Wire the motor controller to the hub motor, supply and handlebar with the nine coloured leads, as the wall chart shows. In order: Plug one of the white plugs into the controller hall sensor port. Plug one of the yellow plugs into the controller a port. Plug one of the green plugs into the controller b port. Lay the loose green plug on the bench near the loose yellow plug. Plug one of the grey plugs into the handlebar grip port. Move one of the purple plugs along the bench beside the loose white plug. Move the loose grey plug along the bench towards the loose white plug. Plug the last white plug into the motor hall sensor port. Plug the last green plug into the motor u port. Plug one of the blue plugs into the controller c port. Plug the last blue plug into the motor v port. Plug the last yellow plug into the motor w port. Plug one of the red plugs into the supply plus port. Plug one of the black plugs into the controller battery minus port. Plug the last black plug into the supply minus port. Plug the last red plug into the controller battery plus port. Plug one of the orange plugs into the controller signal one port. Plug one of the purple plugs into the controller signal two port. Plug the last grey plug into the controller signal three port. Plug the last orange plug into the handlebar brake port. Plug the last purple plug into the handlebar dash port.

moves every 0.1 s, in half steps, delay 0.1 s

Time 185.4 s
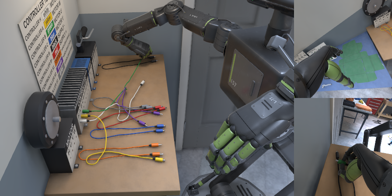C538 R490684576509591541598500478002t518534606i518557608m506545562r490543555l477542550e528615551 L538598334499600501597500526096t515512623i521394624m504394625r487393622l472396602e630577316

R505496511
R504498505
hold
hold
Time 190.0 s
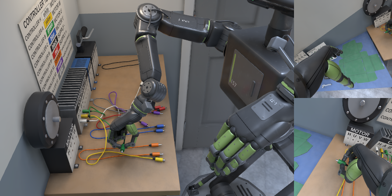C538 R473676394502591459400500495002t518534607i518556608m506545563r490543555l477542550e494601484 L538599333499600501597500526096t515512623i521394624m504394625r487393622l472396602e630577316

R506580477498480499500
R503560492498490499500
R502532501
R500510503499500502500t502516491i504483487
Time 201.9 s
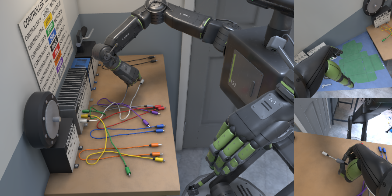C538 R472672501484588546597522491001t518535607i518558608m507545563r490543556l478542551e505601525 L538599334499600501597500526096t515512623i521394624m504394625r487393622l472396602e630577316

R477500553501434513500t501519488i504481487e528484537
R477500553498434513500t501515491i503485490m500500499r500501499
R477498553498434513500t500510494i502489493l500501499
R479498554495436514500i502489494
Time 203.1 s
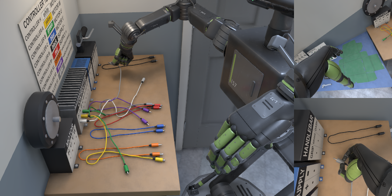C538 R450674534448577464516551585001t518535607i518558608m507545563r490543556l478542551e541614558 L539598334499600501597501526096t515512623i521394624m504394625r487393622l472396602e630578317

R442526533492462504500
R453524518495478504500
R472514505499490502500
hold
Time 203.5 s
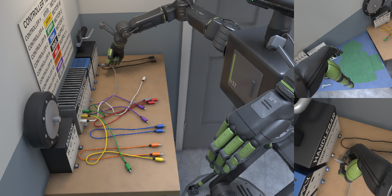C538 R440679539455575451497554584001t518535607i518558608m507545563r490543556l478542551e536613556 L538598334499600501597500526096t515512623i521394624m504394625r487393622l472396602e630578317

Rt501519488i504481487
R501498498t501515491i503485490m500500499r500500499
Rt500510494i502489493l500501499
Ri501490494
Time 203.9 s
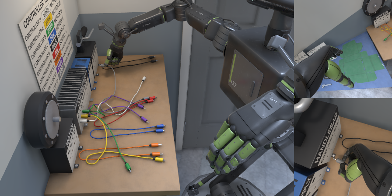C538 R440679539455575451497554584001t518535607i519558608m507545562r490543555l478542550e536613556 L539598334499600501597500526096t515512623i521394624m504394625r487393622l472396602e630578317

Ri502490494
Rl501499501
hold
hold
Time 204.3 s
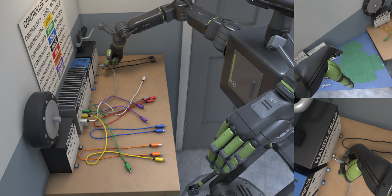C538 R440679539455575451498554584001t518535607i519558608m507545562r490543555l478542550e536613556 L538598334499600501597500526096t515512623i521394624m504394625r487393622l472396602e630578317

hold
hold
hold
hold
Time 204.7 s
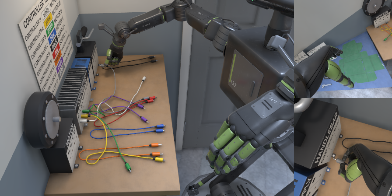C538 R440679539455575451498554584001t518535607i519558608m507545562r490543555l478542551e536613556 L538598334499600501597500526096t515512623i521394624m504394625r487393622l472396602e630578317

R497498500501496496500
R492498501500490490500
R488498504499486487500
R488498504500490490500
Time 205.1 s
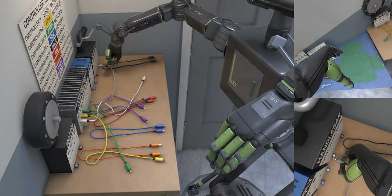C538 R439679539462577448496554584001t518535607i519558608m507545562r490543555l478542551e532612554 L539598334499600501597500526096t515512623i521394624m504394625r487393622l472396602e630578317

R489498502501496496500
R490496500
R490496500
R491496499
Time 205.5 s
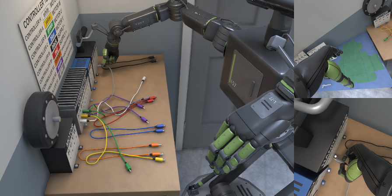C538 R437679539465578448495554584001t518535607i519558608m507545562r490543555l478542551e529611552 L538598334499600501597500526096t515512623i521394624m504394625r487393622l472396602e630578317

R491498499
R493498500
R496498499
R496496499m500500501
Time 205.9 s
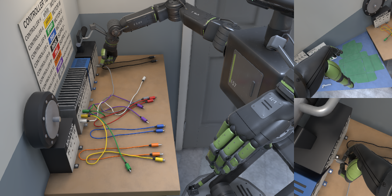C538 R435679539465578448495554584001t518535606i519558608m507545562r490543555l478542551e528611551 L538598334499600501597500526096t515512623i521394624m504394625r487393622l472396602e630578317

Rt501512493i502487492
R496498499501502498500t502515492i502485491
R494498498t503517490i503484489
R494496498501502498500t503519488i503482487
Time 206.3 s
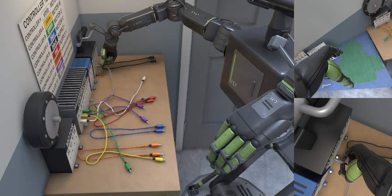C538 R435679539465578448497554584001t517535606i519558609m507545563r490543555l478542551e527611550 L539598334499600501597501526096t515512623i521394624m504394625r487393622l472396602e630578317

R493496500498502499500t504520487i504480485
R493498500498502499500t504521487
R493498500500502500500
R491498499
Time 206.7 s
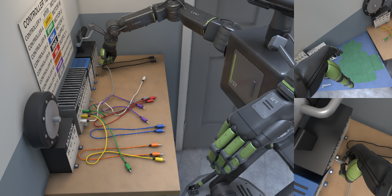C538 R435679539465578449498554584001t516535606i518558609m507545563r490543555l478542551e526611550 L539598334499600501597501526096t515512623i521394624m504394625r487393622l472396602e630578317

R498498499
hold
hold
hold
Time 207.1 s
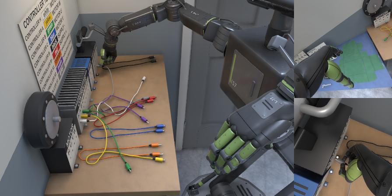C538 R435679539465578449498554584001t517535606i518558608m507545563r490543555l478542551e526611550 L539598334499600501597501526096t515512623i521394624m504394625r487393622l472396602e630578317

hold
hold
hold
hold
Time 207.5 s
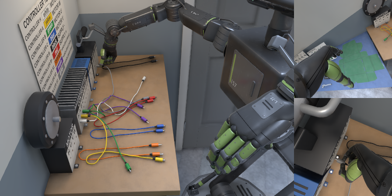C538 R435679539465578449498554584001t517535606i518558608m507545563r490543555l478542551e526611550 L539598334499600501597501526096t515512623i521394624m504394625r487393622l472396602e630578317

hold
hold
hold
hold
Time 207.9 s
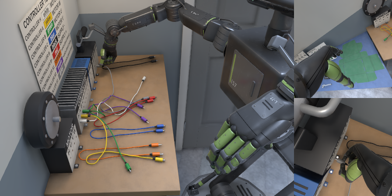C538 R435679539465578449498554584001t517535606i518558608m507545563r490543555l478542551e526611550 L539598334499600501597501526096t515512623i521394624m504394625r487393622l472396602e630578317

hold
hold
R506496502
R514496500
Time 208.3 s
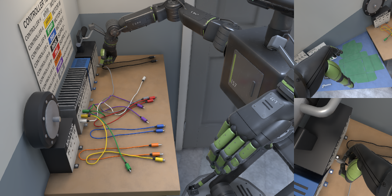C538 R435679539465578449498554584001t517535606i518558608m507545563r490543555l478542551e527611550 L539598334499600501597500526096t515512623i521394624m504394625r487393622l472396602e630578317

R519498501500498497500t504519488i504482487
R519498501500496497500t503515491i503485490m500500499l500501500
R516496502500494497500t503510495i502490494l500501499
R516496502501494496500t502509495
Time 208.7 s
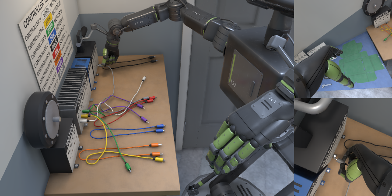C538 R439679540468579448497554584001t518535606i519558608m507545562r490543555l478542550e530611552 L538598334499600501597500526096t515512623i521394624m504394625r487393622l472396602e630578317

hold
Rl500500501
hold
hold
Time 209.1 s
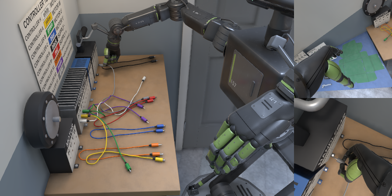C538 R440679540470579447497554584001t518535607i518558608m507545562r490543555l478542550e530611553 L538598334499600501597500526096t515512623i521394624m504394625r487393622l472396602e630578317

hold
hold
hold
hold
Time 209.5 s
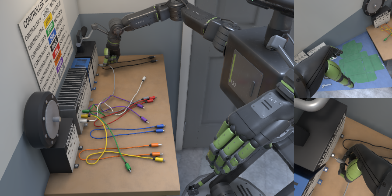C538 R440679540470579447497554584001t518535607i518558608m507545562r490543555l477543551e530611553 L538598334499600501597500526096t515512623i521394624m504394625r487393622l472396602e630578317

hold
hold
hold
hold
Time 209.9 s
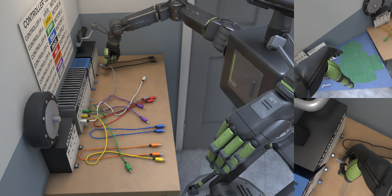C538 R440679540470579447497554584001t518535607i518558608m507545562r490543555l477543551e530611553 L538598334499600501597500526096t515512623i521394624m504394625r487393622l472396602e630578317

hold
R500498500500498503500
R496498499499492509500
R493498500500486514500
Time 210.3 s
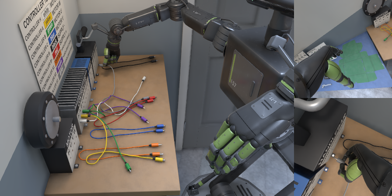C538 R439679540469578446493554584001t518535607i518558608m507545562r490543555l477543551e531612553 L538598334499600501597500526096t515512623i521394624m504394625r487393622l472396602e630578317

R491498499499490512500
R491498499
R490498497
R490496497
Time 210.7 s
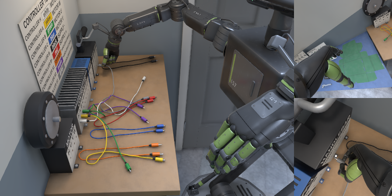C538 R437679539467577445487554583001t519535607i518558608m507545562r490543555l478543551e531612553 L539598334499600501597500526096t515512623i521394624m504394625r487393622l472396602e630578317

R493496500
R497498500
hold
R500496500502498501500
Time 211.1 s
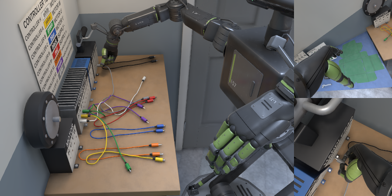C538 R436679539467577445487554583001t519535607i518558608m507545562r490543555l477543551e530612552 L538598334499600501597500526096t515512623i521394624m504394625r487393622l472396602e630578317

R498496499
R498498499
R496498499
R496498499
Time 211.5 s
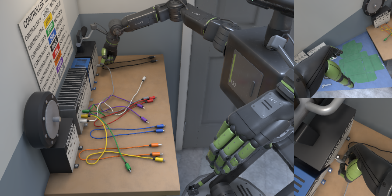C538 R435679539467577445486554583001t518535607i518558608m507545562r490543555l478543551e529612552 L538598334499600501597500526096t515512623i521394624m504394625r487393622l472396602e630578317

hold
R496496499500502500500t501512494i502488493m500500501l501499500
Rt502514492i503487491
R494498498498502499500t502516491i503485490
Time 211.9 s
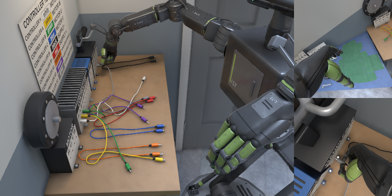C538 R435679540467577445487554583001t518535606i518558608m507545562r490543555l478542551e529612552 L539598334499600501597501526096t515512623i521394624m504394625r487393622l472396602e630578317

R494498498500502497500t503518489i504483488
R491496499501502498500t503520488i504481487
R491496499500502500500t503521487i504480486
R498498499500500500500t504521487
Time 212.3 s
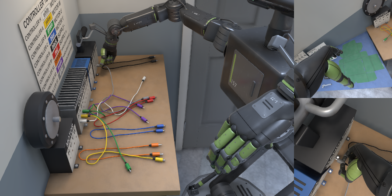C538 R435679540468577446489554583001t517535606i519558608m507545563r490543555l478542551e528612551 L539598334499600501597501526096t515512623i521394624m504394625r487393622l472396602e630578317

R500498497500500500500
hold
hold
hold
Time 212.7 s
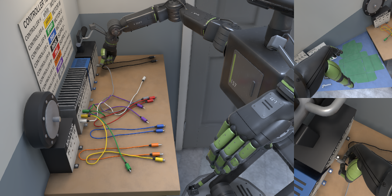C538 R435679539468577446489554583001t517535606i518557608m507545563r490543555l478542551e528612551 L539598334499600501597501526096t515512623i521394624m504394625r487393622l472396602e630578317

hold
hold
hold
hold
